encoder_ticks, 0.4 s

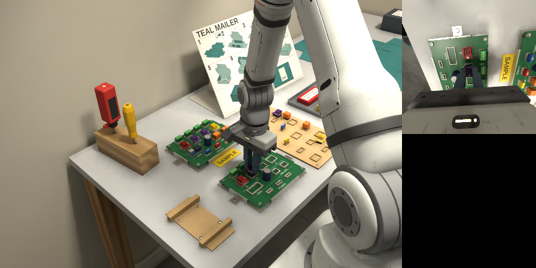R joints 28 41 124 0 15 62, 435 -202 43, 0 0 -100, 100 0 0, 15. Torso joints 571. Base. Camera -37 409 715, 59 -55 -59, -70 -71 -4
2370,2512,3456,2044,2223,2752,15,571,0,0,2048

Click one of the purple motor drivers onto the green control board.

2370,2523,3453,2043,2214,2753,0,571,0,0,2048
